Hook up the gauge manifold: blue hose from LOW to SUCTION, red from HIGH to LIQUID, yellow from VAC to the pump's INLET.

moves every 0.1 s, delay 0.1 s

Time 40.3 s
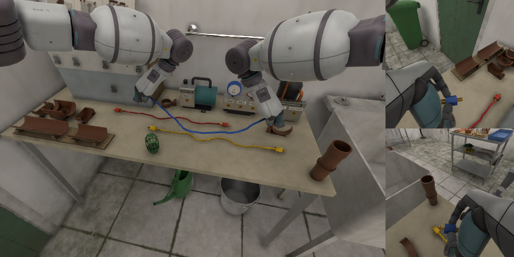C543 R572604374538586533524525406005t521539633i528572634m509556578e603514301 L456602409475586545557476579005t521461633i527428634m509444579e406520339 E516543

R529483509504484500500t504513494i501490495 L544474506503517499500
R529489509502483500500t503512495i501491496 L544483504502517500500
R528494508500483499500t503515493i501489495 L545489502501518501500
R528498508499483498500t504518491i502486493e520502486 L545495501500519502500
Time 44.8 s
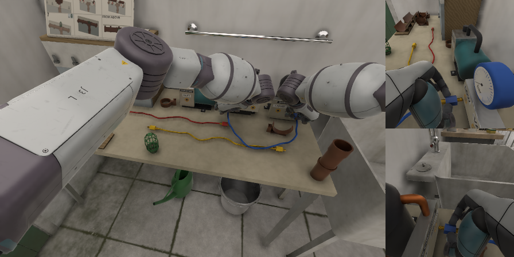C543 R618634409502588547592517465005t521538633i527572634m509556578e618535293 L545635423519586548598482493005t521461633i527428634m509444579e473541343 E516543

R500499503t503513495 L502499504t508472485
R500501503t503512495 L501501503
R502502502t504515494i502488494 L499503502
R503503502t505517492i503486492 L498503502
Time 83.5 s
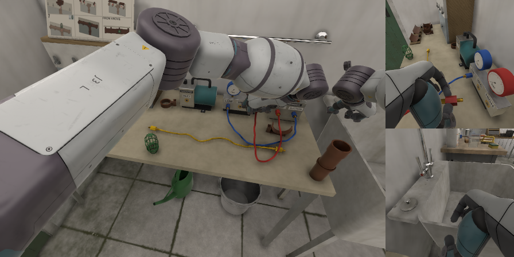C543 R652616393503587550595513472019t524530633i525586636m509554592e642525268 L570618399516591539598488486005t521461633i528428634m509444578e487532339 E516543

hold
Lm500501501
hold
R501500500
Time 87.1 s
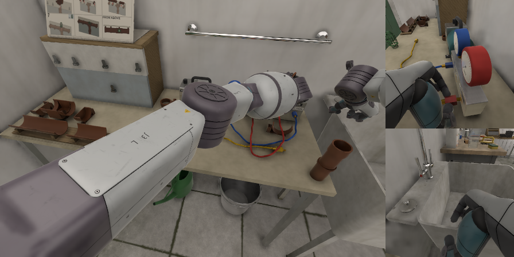C543 R653615392504587550595512472019t524530634i525586636m509554592e643525267 L574637420514589543599488492005t522461633i527428634m509444578e507562326 E516543

Lt506474486i505522486
hold
hold
hold
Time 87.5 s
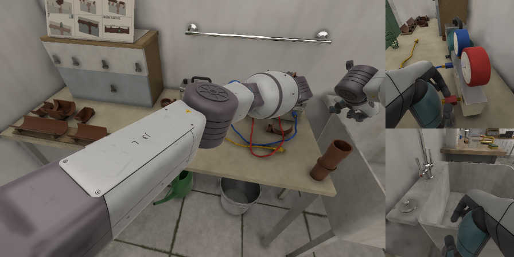C543 R653615392504587550595512472019t524530634i525586636m509554592e643525267 L574637420514589543599488493005t522461633i527428634m509444578e508561326 E516543

hold
L501499502503499499500
L502500504506499499500
L503499506
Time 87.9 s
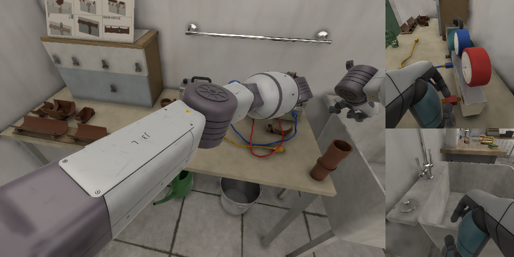C543 R653615392504587550595512472019t524530634i525586636m509554592e643525267 L574637421514588545599488493005t522461633i527428634m509444578e508561326 E516543

L503498508
L504498509
L504498510
L505499512
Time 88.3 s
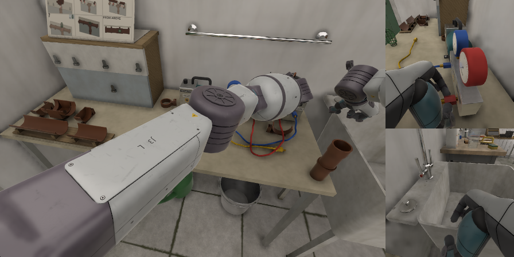C543 R653615393504586550595512472019t524530634i525586636m509554592e643525268 L575637423514587547599488493004t521459632i527427634m509444578e511562324 E516543

L504498512e543504465
hold
L501497505t509478489
L500497505501501501500
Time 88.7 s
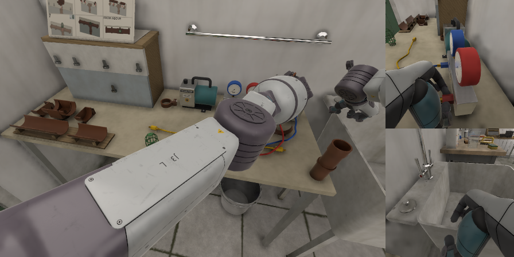C543 R653615393504586550595512472019t524530634i525586636m509554592e643525268 L576637425514587547599488494002t518457630i527425634m509444578e523564314 E516543

hold
hold
hold
L499499502
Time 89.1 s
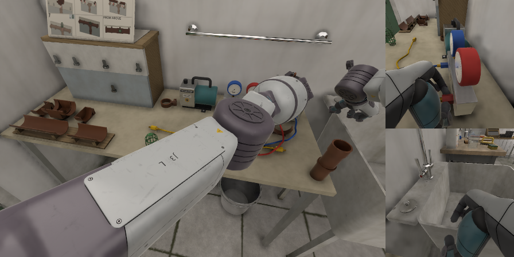C543 R653614393504586550595512472019t524530634i525586636m509554592e643525268 L577637425514587548599488494002t518456630i527425634m509444578e523564315 E516543

L497499498
L496500497
L498500496
hold
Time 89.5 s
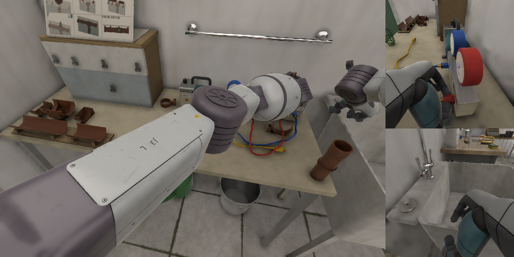C543 R653615392504587550595512472019t524530634i525586636m509554592e643525267 L575637423514586548599488493003t519458631i527427634m509444578e512562322 E516543

hold
hold
hold
Lt504487495i503512494
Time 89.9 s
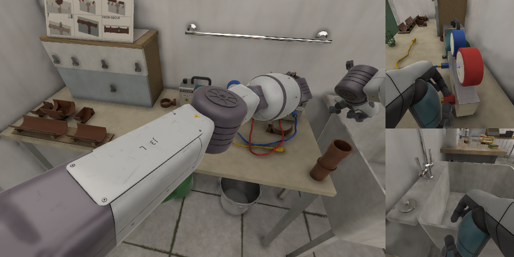C543 R653615392504587550595512472019t524530634i525586636m509554592e643525267 L575637423514587548599489492003t520459632i527427634m509444578e512562323 E516543

L500499498t500499500i500501500
L500499499t500501500i499500500
L500499500i499499499
Lt501500499
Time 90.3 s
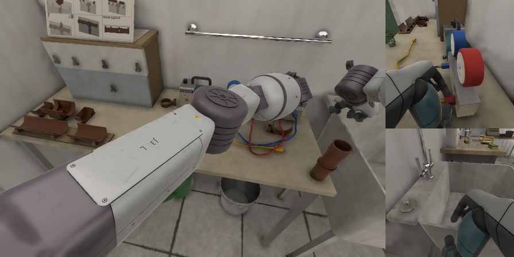C543 R653615392504587550595512472019t524530634i525586636m509554592e643525267 L575637424514587548599489493006t519461632i527426635m509444578e512562323 E516543

L500498499t500500499i500499499
L499493497t500504500i499495500m500500501
L499486494t502509502i498490500m500501507
L498481490t504510501i498487500m500502509
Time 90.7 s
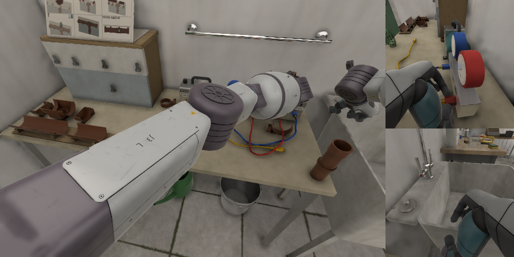C543 R653615392504587550595512472019t524530634i525586636m509554592e643525267 L575635423514587548599489493010t519463632i526422635m509444579e510561324 E516543

L498479489t504505501i499493500m500502509
L497480490m500500507
L498485492m500499506
L499492496
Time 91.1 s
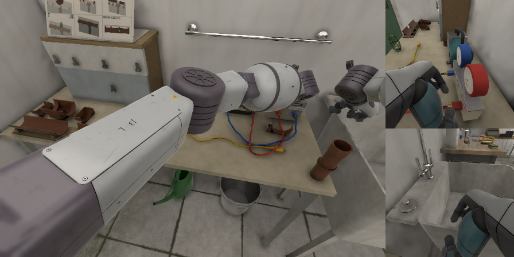C543 R653615392504587550595512472019t524530634i525586636m509554592e643525267 L574626418514586548599488492020t523470633i525413635m509446589e501555331 E516543

L500498499
hold
hold
R495497498501504502500 L494501500500497500500
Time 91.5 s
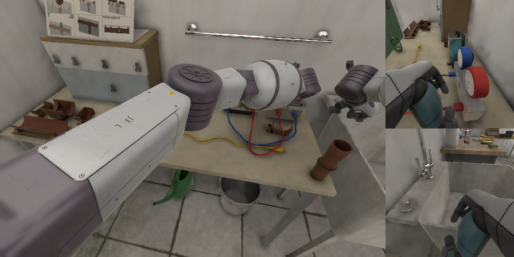C543 R653615392504587550595512472019t524530634i525586636m509554592e643525267 L574625418514587548599488493021t524470633i525413635m509445592e500554332 E516543

R489494496503509504500 L487501500501494500500
R483492495504513505500 L480502500501492500500e490506504
R480491494504515506500 L477503501502490501500
R476490494504517507500 L474504502503487502500
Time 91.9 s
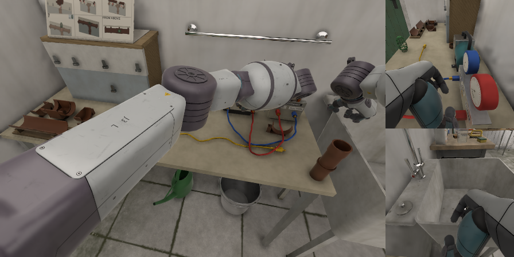C543 R648613391506584553589519459019t524530634i525586636m509554592e642525268 L568626418509586550599489502021t524470633i525413635m509445592e497556333 E516543

R474492494503518506500 L474504502503485504500
R472493496503518505500e489496513 L474502502503484505500
R471494496502517505500e487495515 L474501501503483506500
R471495497502515504500 L473500500504482506500
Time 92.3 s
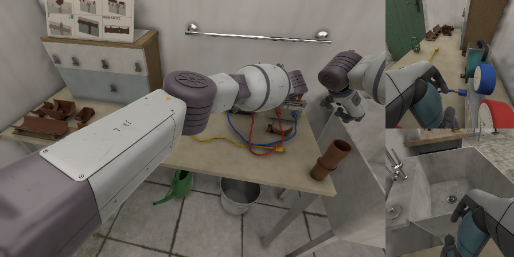C543 R637609388513582555574529439019t524530634i525586636m509554592e639523271 L555627419492584554597494523021t524470633i525413635m509445593e498558333 E516543

R472494498501514503500 L475497499505482506500
R473498496500514502500 L474499496504481506500
R474497497500513502500 L473498494504482506500
R475497498500512502500 L473499492504483505500
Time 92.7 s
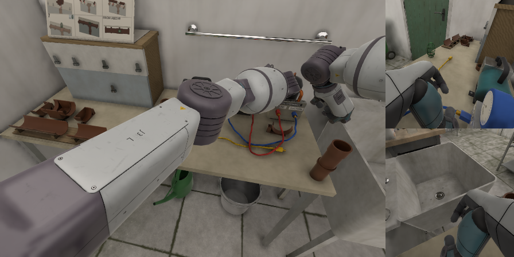C543 R625607387522582553558533425019t524530634i525586636m509554592e634523277 L543627418471579554587499549021t524470633i525413635m509445593e505561328 E516543

R477497498500511501500 L473500492503484504500e502497499
R477498498499510501500 L473500491502485504500e499488503
R478498497498510501500 L471499491503485503500e491482509
R477498497498510501500 L468501489502485502500e485481512
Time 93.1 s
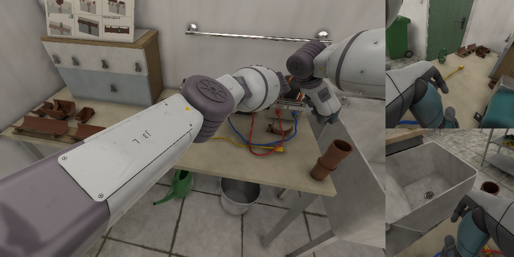C543 R616606385528583549544534417019t524530634i525586636m509554592e629523283 L531626414454574549574501567021t524470633i525413635m509445593e505559328 E516543

R472498497498512500500 L460504487502483501500e474479517
R466499497496514500500 L453507485501482500500e461480521
R463500497494515500500 L448510484500482498500e449483524
R461498497494515500500e467498524 L446511486500483496500e442485522
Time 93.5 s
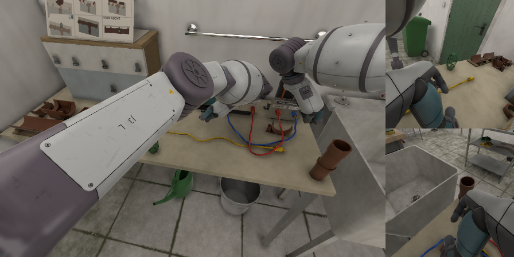C543 R603605383536585539527530409019t524530634i525586636m509554592e621525290 L513628408442571540556499583021t524470633i525413635m509445593e494551336 E516543

R460498496493515500500e461488524 L445511487500485494500
R460495496492516499500e455486525 L445510488499486493500
R459495495492517499500e457497524 L445508490498488491500
R458495496492517498500e460507521 L446506493498490490500
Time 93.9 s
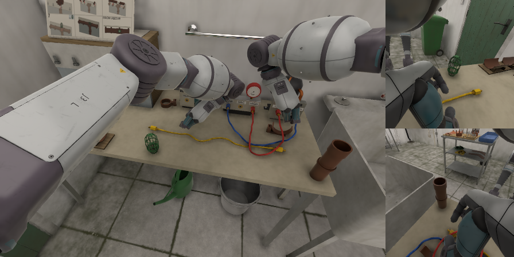C543 R586605381544587520505520402019t524530633i525586636m509554592e605522301 L490633402440575527537495593021t524470633i525413635m509445593e468545345 E516543

R461496496492516498500 L450504495498491489500
R465495497492515498500 L455502497498493490500
R473495497494512498500e470505512 L464499499498495491500
R480497497496509499500e476497508 L475500499498496493500
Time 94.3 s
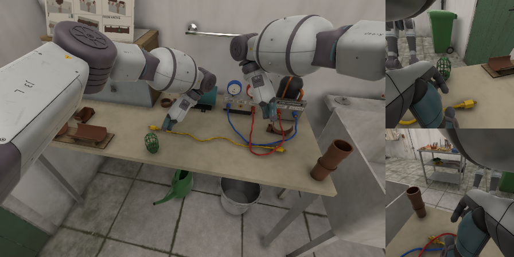C543 R570602378549587499483509402019t524530634i525586636m509554592e589525309 L470634400449584520525493597021t524470633i525413635m509445593e442539347 E516543

R490498499498505499500e485496504 L486500499
R497500500500502500500e494497502
Re500498500
hold
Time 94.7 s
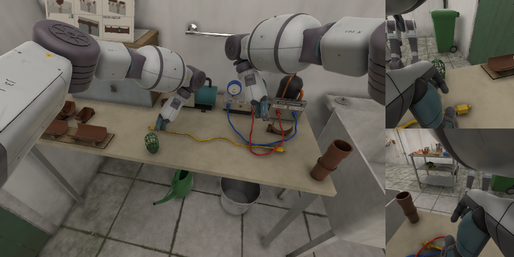C543 R566601377550586494476507403019t524530634i525586636m509554592e582525311 L465634400453586517522493597021t524470633i525413635m509445593e433538346 E516543

L499501500
L491507504499502500500
L484516507499504500500
L482523508500504500500
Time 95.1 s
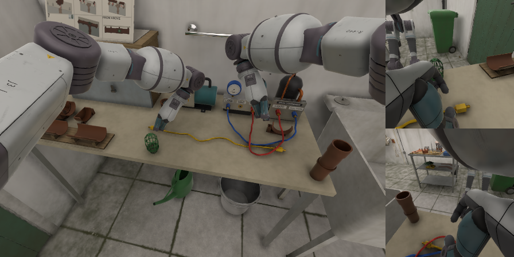C543 R566601377550587494476507403019t524530634i525586636m509554592e582524311 L463635401453587517523493597021t524470633i525413635m509445593e433539346 E516543

L486525506
L492522504500502500500
L498517501
L501509500
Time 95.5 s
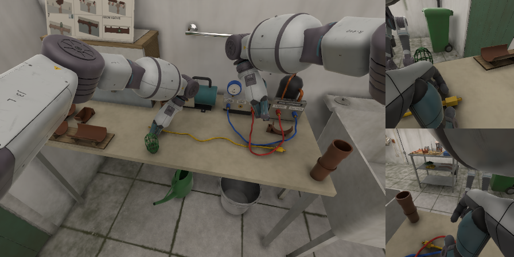C543 R566601377550587494476507403019t524530634i525586636m509554592e583524311 L457646404454587518527494596021t524470633i525413635m509445593e432545346 E516543

hold
Li500500501
L500502500i500500501
Lt501499500
Lt501496500i500504501
Lt500495500
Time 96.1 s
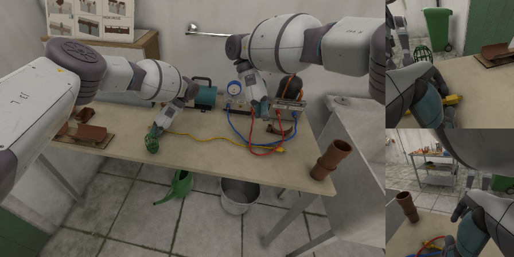C543 R566601377550587494476507403019t524530634i525586636m509554592e582524311 L458647404454587519528494596020t524470633i526414634m509445593e433547346 E516543

Lt500496500i500504501
Li500504501
Lt500499500i500505500
Lt500498500
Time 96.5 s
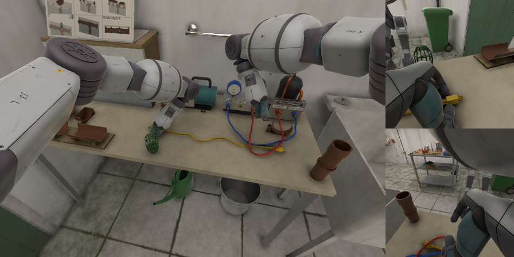C543 R566601377550587494476507403019t524530634i525586636m509554592e582524311 L458647404454587519528494596013t524465633i526418635m509445593e433547346 E516543

Lt500498500i500505500
Lt500497500i500504501
Lt500497500i500504501
Lt500498499i500503499
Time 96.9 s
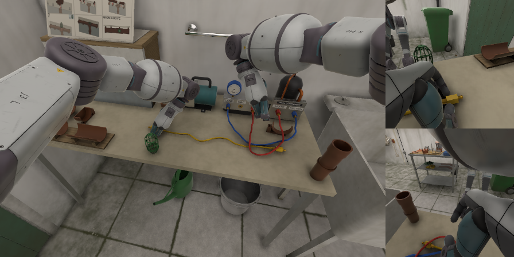C543 R566601377550587494476507403019t524530634i525586636m509554592e582524311 L458648404454587519528494596009t524464633i526423635m509445592e433547346 E516543

Lt501487494i502513494m500500497
Lt503477488i505521487m500501496
Lt503474486i505524486
Lt504474487m500500496
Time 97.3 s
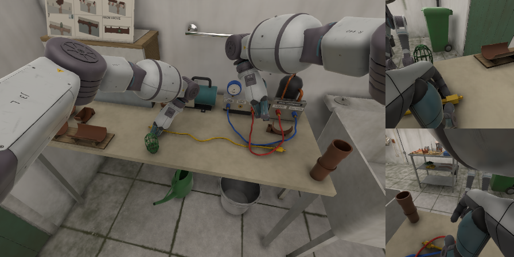C543 R566601377550587494476507403019t524530634i525586636m509554592e582524311 L458648404454587519528494596005t524461633i527426634m509445590e433547346 E516543

L500498500t504474487m500500496
L500495500m500500496
L499489500t504475487i504521489m500500496
L500484500t504478489i503517491m500500496
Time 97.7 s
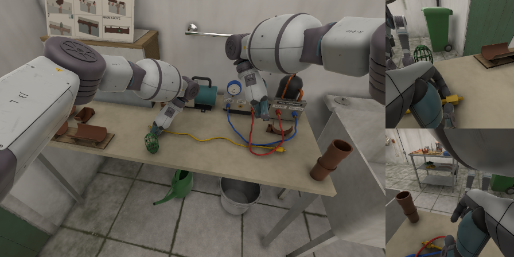C543 R566601377550587494476507403019t524530634i525586636m509554592e582524311 L458647404454587519528494596004t523461633i527428633m509446586e433546346 E516543

L500479500t504482491i503514493m500500496
L500477500t504486493i501511495m500500496
L500484500t504488494i500509496m500500496
Lm500499498
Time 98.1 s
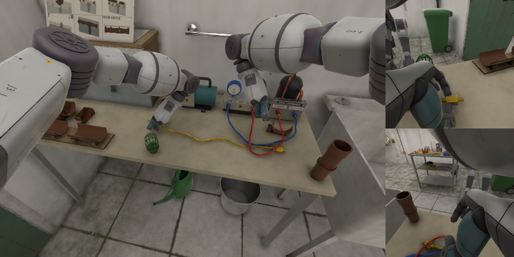C543 R566601377550587494476507403019t524530634i525586636m509554592e582524311 L458640404454587519528493596004t522461633i530428633m509446581e430541346 E516543

hold
hold
R492507503499500500500 L488498505
R483515506499501500500 L474495509e489495499
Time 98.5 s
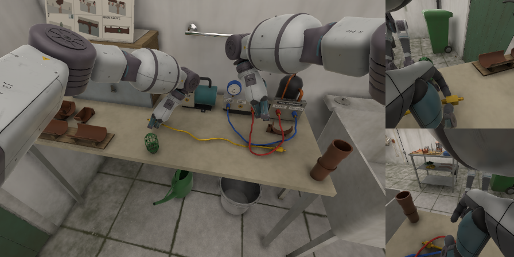C543 R566602377550587494476507403019t524530634i525586636m509554592e582524311 L458637404454587519528494596005t522462634i528428633m509445579e430540346 E516543

R474524508e472518509 L461493509e479492497
R469530507501500501500 L454492507e471491495
R466536506504500501500 L449491503e466489493
R465537506507500501500e484528504 L448489499
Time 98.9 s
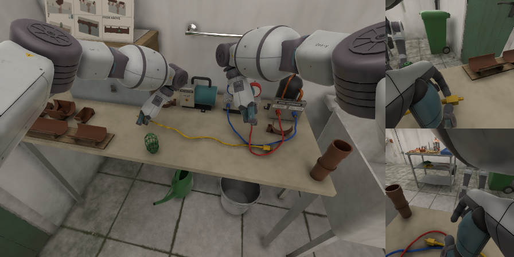C543 R556611380549587493475506403019t524530634i525586636m509554592e572532314 L443635407454587519528494596005t522462634i528428633m509445579e421537345 E516543

R464535507506499501500e481538504 L449490496501499501500
R464533509503499500500e470545502 L450491497
R468528509499500499500e457542500 L454492497
R473524505496500499500e447531500 L460493497
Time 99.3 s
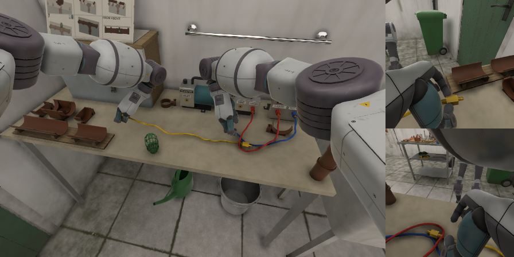C543 R543624383548588499476512404019t524530634i525586636m509554592e561548316 L423631407453586520527493596005t522462634i528428633m509445579e405532341 E516543

R480516502496500498500e447516499 L470495497
R486509501497500498500e452508497 L480496497t504485493i501510496m500499500
R493503501e470504498 L490497498t504482492i501513494
Re490500500 Lt505480490i502515492
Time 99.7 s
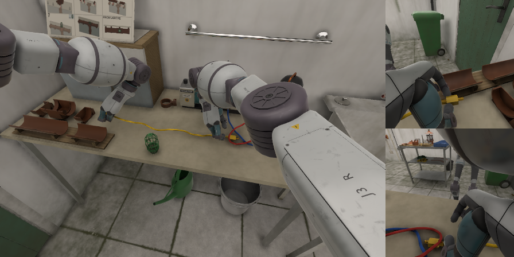C543 R533634385550587494475507403019t524530634i525586636m509554592e539557316 L408629406453586519527493596005t522462634i528428633m509445579e396530336 E516543

Lt505477488i503517491
Lt505475486i504519489
R500500501 Lt505473485i504521488
R500500500t500501500i500498500
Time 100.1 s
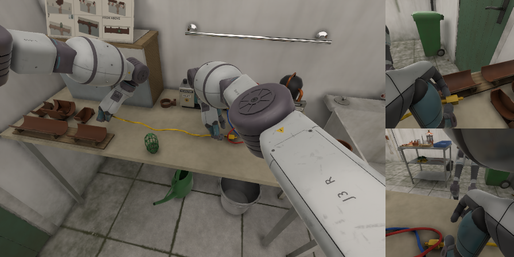C543 R531634385550586493475507403019t524530634i525586636m509554592e536557316 L406628406453586519527493596005t523462633i527428633m509444579e395530336 E516543

R508503497501498500500t500504500i500495500
R519506493502496500500t500505500e549485504
R530509489503494500500i501495500e566488500
R537510487505492500500i500495500e572492496
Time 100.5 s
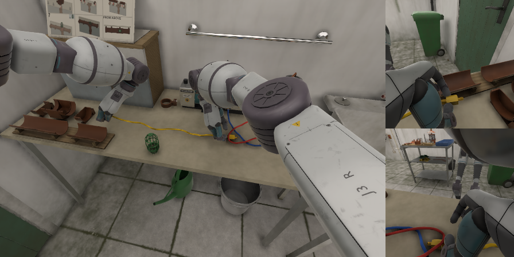C543 R535635384551586496478508403015t524533634i526582636m509554592e546554317 L406628406453586519527493596005t522461633i528428633m509444579e396530336 E516543

R534513488505493500500e555493495
R523517492503496500500t500502500i500498500
R511519496501498500500t500503500
R502519498500499500500
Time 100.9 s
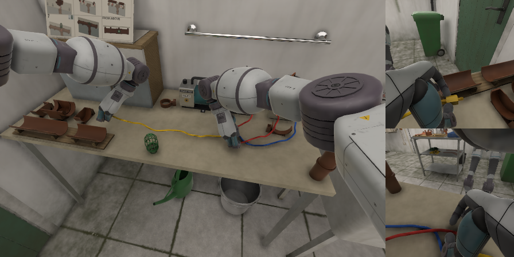C543 R548641380551586507488515402010t524536634i526578636m509554592e568552315 L406628406453586520527493596005t522461633i528428633m509444579e395530337 E516543

R500513500t501502498i501496498m500500499
Rt500500499i500500499m500500501
Rt500501500
Rt499500501
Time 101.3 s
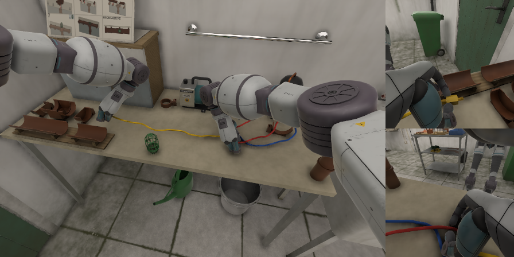C543 R549647379551586507489515402006t525539633i527576635m509554592e568555314 L406628406453586519527493596005t522461633i528428633m509444579e396530336 E516543

Ri500501501
R500501500
Rt499504500i500497501
Rt500505500i501495500
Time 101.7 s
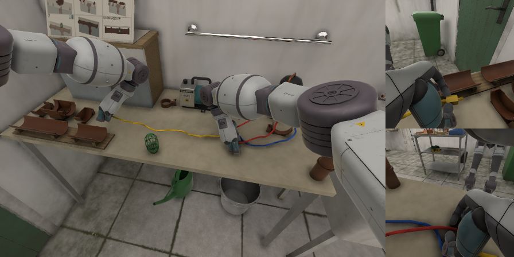C543 R549647379551586507488515402007t524539633i526578635m509554593e568555314 L406628406453586519527493596005t522461633i528428633m509444579e396530336 E516543

hold
Rt500504500i501495500
R500500500i500495500
Rt499503500i500495500
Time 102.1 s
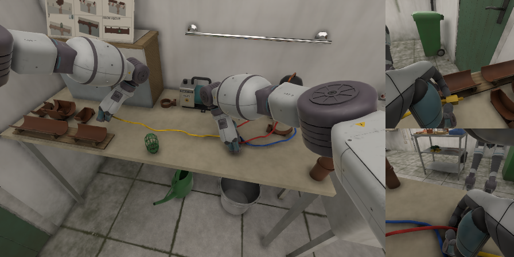C543 R549647379551586507488515402000t525543634i527573635m509554593e568555314 L406628406453586519527493596005t522461633i528428633m509444579e396530336 E516543

Rt499504500i500495500
Ri501495500
Rt500505499i501494499
Rt500507496i501493496m500500499
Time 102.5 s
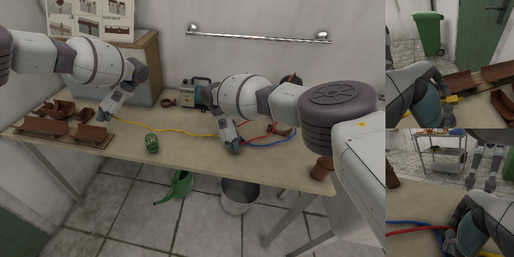C543 R549647379551586507488515402000t525544634i527569636m509554593e568555314 L406628406453586519527493596005t522461633i528428633m509444579e396530336 E516543

Rt502518490i503484489m500500496
Rt504527483i506476482
R500495500t504528483i506475482m500500496
R500487500m500500496
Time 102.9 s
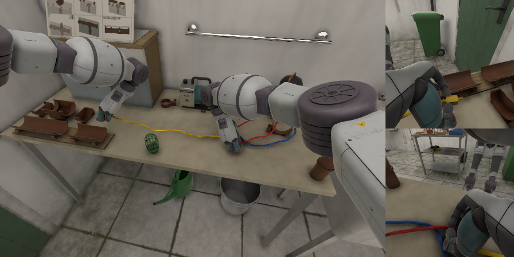C543 R549647379551586507488515402000t525546633i528567635m509554590e568555314 L406628406453586519527493596005t522461633i528428633m509444579e396530336 E516543

R504479498500499500500t503525485i505477484m500500496
R509475495499497500500t502521488i504480488m500500496
R520480490498493500500t502518491i504483491m500500496
R530490485497490500500t502519490i504482490m500500496
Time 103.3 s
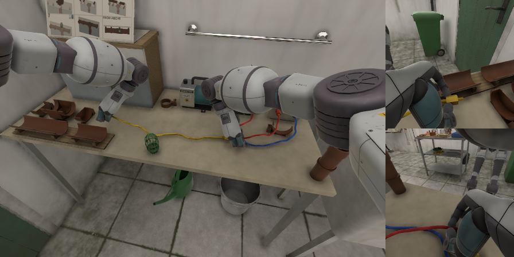C543 R551639378551586508491515402000t525546633i528567635m509554585e573549314 L406628406453586519527493596005t522461633i528428633m509444579e396530336 E516543

R537498482497488500500t502521488i504480487m500500496
R538501481496487500500t503524486i505478485m500500496
R536504483496489500500t504526484i506476483m500501497
R531508485497491500500t504527483i506475482
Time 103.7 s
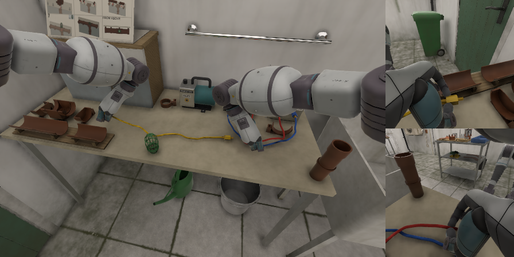C543 R565637371549586514508511401000t525546634i528567635m509555580e589542309 L406628406453586519527493596005t522461633i528428633m509444579e396530336 E516543

R523514488498494500500
R516517492
R510518495
R508517497
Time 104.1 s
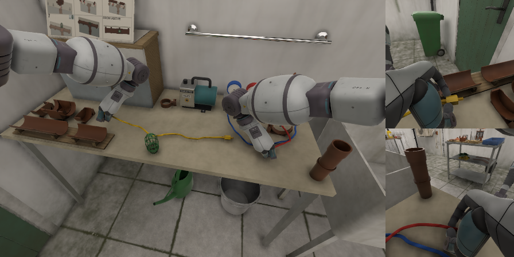C543 R576643366548587516517509402000t525546633i528567635m509555579e598542306 L406628406453586520527493596005t522461633i528428633m509444579e396530336 E516543

R505511498
R502504499500499500500
hold
hold
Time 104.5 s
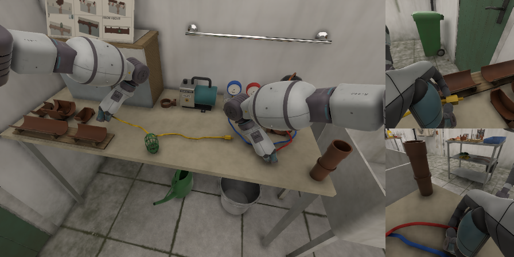C543 R578647365547587516518508402000t525546633i528567635m509555579e599545305 L406628406453586519527493596005t522461633i528428633m509444579e396530336 E516543

hold
hold
Rt503526484i505476483 Lt507474486i504522487
Rt502515490i503486490m500499503
Rt500497499i500505497m500498509
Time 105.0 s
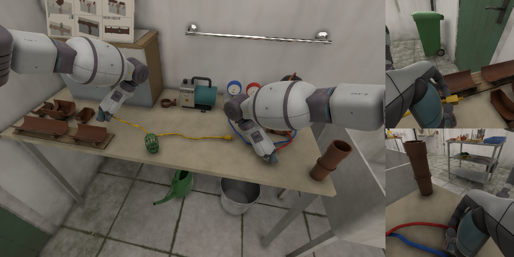C543 R578647365547586516518509402000t525546633i528567635m509555579e599545305 L406628406453586519527493596005t523461633i528428633m509444579e396530336 E516543

Rt499485501i497518500m500500510
Rt499482503i497520501m499501509
Rt499484503i497518502m499501507
Rt500494499i499506500
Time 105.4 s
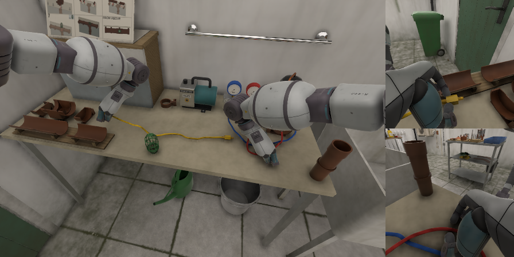C543 R578647365547586516518509402017t524532634i526584635m509555590e599545305 L406628406453586519527493596005t523461633i527428633m509444579e396530336 E516543

Rt500500498i499500500
Ri500497500
R500498500t500501500
R500495500i500499500e499492501
